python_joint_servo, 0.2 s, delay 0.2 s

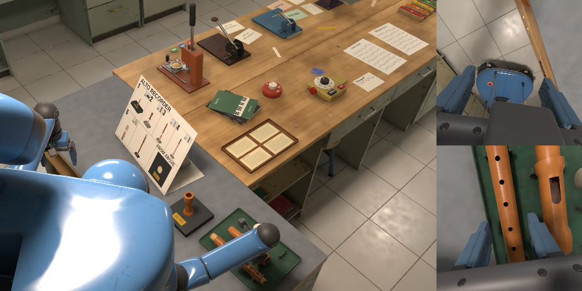R joints 67 12 85 17 -102 76, 299 -571 61, 22 19 -96, 63 -77 0, 52. L joints -16 41 68 0 -110 16, 636 54 219, 0 0 -100, 0 -100 0, 94. Torso joints 755. Base. Camera -480 -320 1409, 70 -12 -71, -10 -99 6
right.servo_j([1.169, 0.211, 1.483, 0.290, -1.776, 1.335])
right.gripper.move(0.052)
left.servo_j([-0.283, 0.720, 1.193, 0.000, -1.913, 0.282])
left.gripper.move(0.094)
torso.move(0.755)
base.move(0.000, 0.000, 0.000)

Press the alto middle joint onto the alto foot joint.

right.servo_j([1.160, 0.210, 1.384, 0.286, -1.674, 1.313])
